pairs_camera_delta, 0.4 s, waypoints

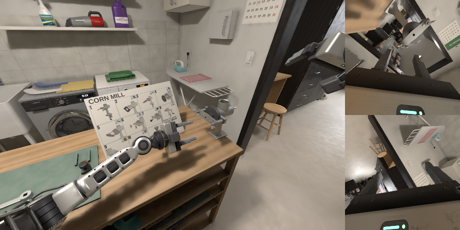R 396 -127 375, 21 -5 98, -86 -49 16, 110. L 76 65 547, 88 -19 43, -22 -98 1, 56. Base. Head 14 32. Camera 1354, 0 -85 -53

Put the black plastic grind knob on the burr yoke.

R: position x=+0 y=+0 z=+0 | L: position x=-64 y=+9 z=-12 rotation rx=-32.5 ry=-3.5 rz=-5.3 grip=-3 | base forward=+0 left=+0 turn_left=+0.0 | head pan=-0.1 tilt=+0.0
